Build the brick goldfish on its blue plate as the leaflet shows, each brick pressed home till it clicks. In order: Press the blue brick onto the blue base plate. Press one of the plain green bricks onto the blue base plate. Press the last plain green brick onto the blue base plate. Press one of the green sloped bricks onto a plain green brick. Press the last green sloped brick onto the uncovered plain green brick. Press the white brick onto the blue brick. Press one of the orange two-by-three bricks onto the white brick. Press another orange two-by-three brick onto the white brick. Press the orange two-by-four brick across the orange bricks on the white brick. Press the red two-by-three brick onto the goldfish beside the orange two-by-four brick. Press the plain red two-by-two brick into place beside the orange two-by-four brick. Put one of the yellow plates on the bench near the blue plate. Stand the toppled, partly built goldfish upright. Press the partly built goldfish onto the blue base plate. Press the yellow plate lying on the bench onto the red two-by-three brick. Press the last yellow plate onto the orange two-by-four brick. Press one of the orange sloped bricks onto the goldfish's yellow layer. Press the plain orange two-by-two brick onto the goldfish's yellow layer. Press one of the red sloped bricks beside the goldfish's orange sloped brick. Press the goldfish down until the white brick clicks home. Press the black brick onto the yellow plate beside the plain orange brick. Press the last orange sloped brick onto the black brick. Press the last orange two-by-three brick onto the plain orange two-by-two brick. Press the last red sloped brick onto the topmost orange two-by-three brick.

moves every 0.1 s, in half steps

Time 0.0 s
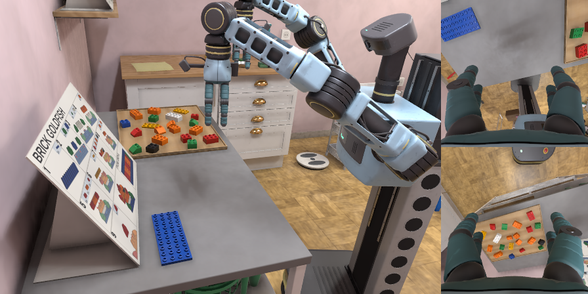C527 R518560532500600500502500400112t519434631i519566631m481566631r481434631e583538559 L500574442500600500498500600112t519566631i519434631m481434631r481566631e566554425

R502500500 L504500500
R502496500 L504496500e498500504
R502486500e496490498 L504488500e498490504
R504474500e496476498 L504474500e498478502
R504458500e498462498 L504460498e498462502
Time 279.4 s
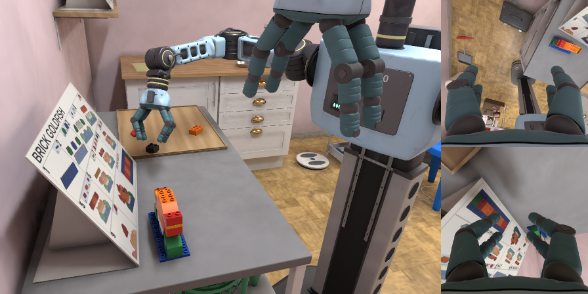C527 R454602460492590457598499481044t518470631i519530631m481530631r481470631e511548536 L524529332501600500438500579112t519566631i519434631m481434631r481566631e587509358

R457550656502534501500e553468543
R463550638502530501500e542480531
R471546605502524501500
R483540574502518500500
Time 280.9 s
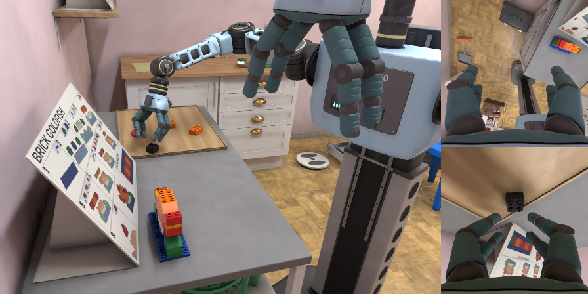C527 R446614484484590460593500463038t518472631i519527631m481526631r481473631e520543543 L524529332501600500438500579112t519566631i519434631m481434631r481566631e587509358

R504544499t501500500i500502500m500502500r500499500
R504540499t500498501m500505501r500495501
R502528500i500504501
R504518499
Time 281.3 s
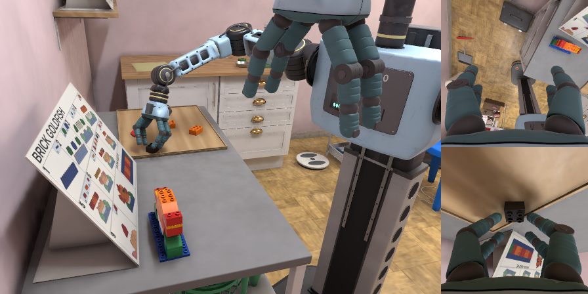C527 R446620484484590460593500463039t519472631i519528631m481527631r481473631e518544542 L524529332501600500438500579112t519566631i519434631m481434631r481566631e587509358

hold
hold
hold
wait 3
R503496497
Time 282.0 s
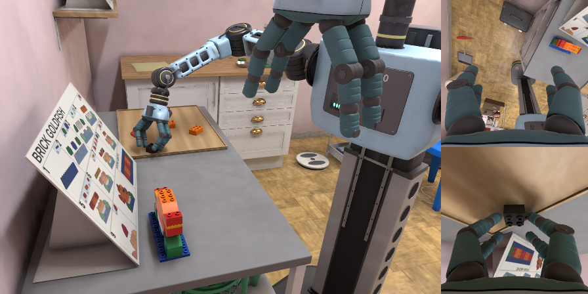C527 R447621484484590460593500463040t518472631i519528631m481528631r481472631e518544542 L524529332501600500438500579112t519566631i519434631m481434631r481566631e587509358

hold
hold
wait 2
Rt500512500i500488500m500488500r500511500
hold
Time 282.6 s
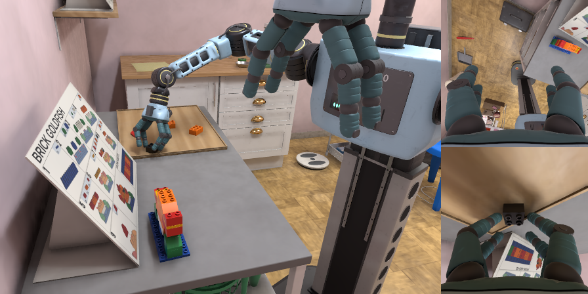C527 R447621484484590460593500463035t518475631i519526631m481526631r481474631e518544542 L524529332501600500438500579112t519566631i519434631m481434631r481566631e587509358

Rt500505500i500492500m500492500r500508500
Rt500505497i500490496m500494497r500507497
Rt500513494i500478491m500484493r500516493
Rt500521490i500468484m500475486r500526487
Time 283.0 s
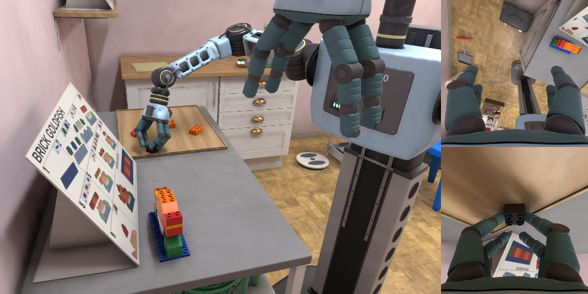C527 R447621484484590460593500463026t518479631i519522631m481513629r481486628e518544542 L524529332501600500438500579112t519566631i519434631m481434631r481566631e587509358

Rm500479489r500521489
Rt500522491i500467483m500485492r500515492
Rr500514493
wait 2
R503474497498498500500
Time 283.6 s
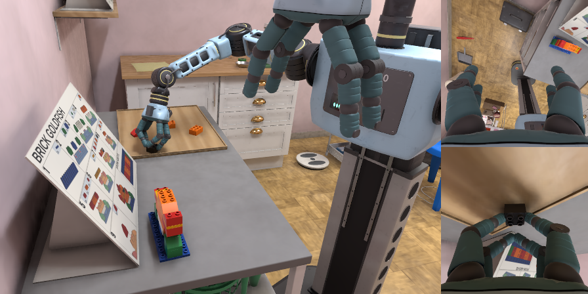C527 R447621484484590460593500463025t518480630i519522631m481505626r481494626e518544542 L524529332501600500438500579112t519566631i519434631m481434631r481566631e587509358

R505446488498496500500
R515416459500490500500
R525398424500482500500
R535400387500474500500
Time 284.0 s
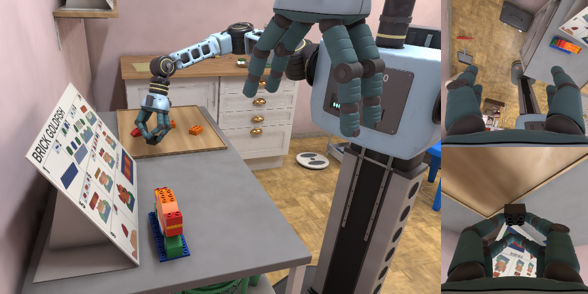C527 R449609477486590459595500469025t518480630i519522631m481505626r481494626e519543542 L524529332501600500438501579112t519566631i519434631m481434631r481566631e587509358

R541408361500468500500
R548424345500464500500
R550436336500460500500
R553448331498460500500
